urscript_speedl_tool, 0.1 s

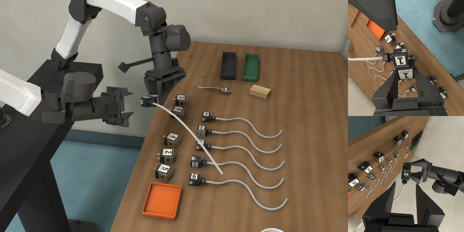R -135 610 849, 80 30 53, -1 -87 50, 52. L -58 646 911, 14 94 -32, -62 34 71, 40. Camera 1610, -1 61 79, 100 1 0

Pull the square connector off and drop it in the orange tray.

speedl(in_tool([0.009, -0.019, 0.139, 0.01, 0.09, 0.19]), a=5) # right
rq_move(78) # right
speedl(in_tool([0.001, 0.000, 0.000, 0.00, 0.00, 0.00]), a=5) # left
rq_move(154) # left
